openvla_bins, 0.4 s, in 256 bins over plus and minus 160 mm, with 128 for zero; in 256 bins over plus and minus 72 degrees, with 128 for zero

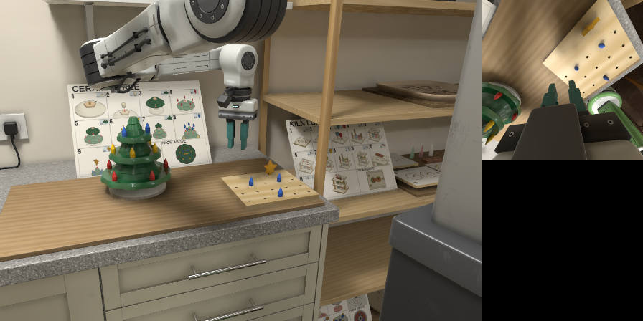R -10 -46 1041, -2 94 33, 97 10 -21, 25. Base. Camera 450, 2 -94 -34

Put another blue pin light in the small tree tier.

191 153 151 128 121 126 68 128 128 128
